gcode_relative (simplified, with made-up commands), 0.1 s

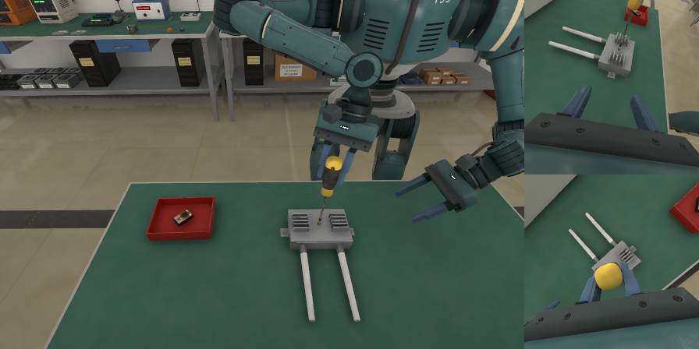R 495 -123 207, 38 -11 -92, -26 -97 1, 33. L 440 71 103, 26 -74 -62, -94 -33 0, 70. Base. Camera 922 -157 591, -70 -19 -69, -25 97 -1

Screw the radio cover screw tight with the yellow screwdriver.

T1 G91 G1 X0.0 Y-0.7 Z0.6 A0.1 B-0.3 C9.1 S0.0
